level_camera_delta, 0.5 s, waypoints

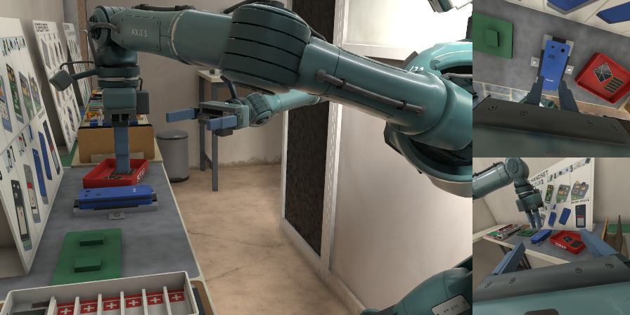R -91 183 958, -66 -1 -75, -75 0 66, 110. L -182 209 739, 0 100 -1, -24 1 97, 30. Base. Camera 286, 0 26 96, 100 -1 0

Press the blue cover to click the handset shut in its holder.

R500501500 L520449505500500500552 B500500500
